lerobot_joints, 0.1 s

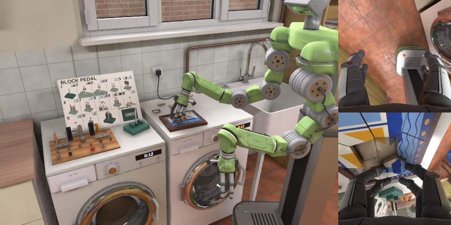R joints 13 3 49 62 161 120 24, 613 -220 891, 34 31 -89, -35 92 18, 40, tips 18 -27 147, 18 29 147, -18 17 144, -18 -17 145. L joints 11 -35 60 86 57 -144 135, 380 257 811, 0 0 -100, 0 -100 0, 126, tips 18 74 147, 18 -74 147, -18 -74 147, -18 74 147. Torso joints 676. Base. Camera 567 1179 1603, 5 -90 -43, -100 -5 -1
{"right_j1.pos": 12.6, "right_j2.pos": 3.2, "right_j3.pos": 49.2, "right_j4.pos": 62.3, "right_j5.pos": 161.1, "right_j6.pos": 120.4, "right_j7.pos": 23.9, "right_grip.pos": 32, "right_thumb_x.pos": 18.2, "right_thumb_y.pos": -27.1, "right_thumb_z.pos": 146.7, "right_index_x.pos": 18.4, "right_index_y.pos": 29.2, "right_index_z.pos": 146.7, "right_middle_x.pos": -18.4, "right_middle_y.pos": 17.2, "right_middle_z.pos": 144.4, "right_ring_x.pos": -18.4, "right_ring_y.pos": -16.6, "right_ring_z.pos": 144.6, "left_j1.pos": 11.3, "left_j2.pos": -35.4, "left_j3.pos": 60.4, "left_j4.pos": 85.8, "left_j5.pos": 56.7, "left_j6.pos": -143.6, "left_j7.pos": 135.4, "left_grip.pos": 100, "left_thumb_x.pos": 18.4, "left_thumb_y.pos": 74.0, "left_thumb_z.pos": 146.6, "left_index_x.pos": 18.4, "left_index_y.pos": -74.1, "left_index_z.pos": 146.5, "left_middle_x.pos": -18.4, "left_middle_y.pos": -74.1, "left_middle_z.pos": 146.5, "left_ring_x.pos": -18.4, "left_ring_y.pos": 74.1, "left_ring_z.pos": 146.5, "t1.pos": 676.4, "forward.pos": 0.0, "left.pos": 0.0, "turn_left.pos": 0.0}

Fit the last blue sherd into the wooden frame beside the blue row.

{"right_j1.pos": 12.6, "right_j2.pos": 2.8, "right_j3.pos": 49.0, "right_j4.pos": 62.8, "right_j5.pos": 161.6, "right_j6.pos": 119.8, "right_j7.pos": 24.1, "right_grip.pos": 21, "right_thumb_x.pos": 18.2, "right_thumb_y.pos": -25.0, "right_thumb_z.pos": 146.7, "right_index_x.pos": 18.4, "right_index_y.pos": 26.2, "right_index_z.pos": 146.7, "right_middle_x.pos": -18.4, "right_middle_y.pos": 17.5, "right_middle_z.pos": 144.7, "right_ring_x.pos": -18.4, "right_ring_y.pos": -16.9, "right_ring_z.pos": 144.7, "left_j1.pos": 11.3, "left_j2.pos": -35.4, "left_j3.pos": 60.4, "left_j4.pos": 85.8, "left_j5.pos": 56.7, "left_j6.pos": -143.6, "left_j7.pos": 135.4, "left_grip.pos": 100, "left_thumb_x.pos": 18.4, "left_thumb_y.pos": 74.0, "left_thumb_z.pos": 146.6, "left_index_x.pos": 18.4, "left_index_y.pos": -74.1, "left_index_z.pos": 146.5, "left_middle_x.pos": -18.4, "left_middle_y.pos": -74.1, "left_middle_z.pos": 146.5, "left_ring_x.pos": -18.4, "left_ring_y.pos": 74.1, "left_ring_z.pos": 146.5, "t1.pos": 676.4, "forward.pos": 0.0, "left.pos": 0.1, "turn_left.pos": 0.0}
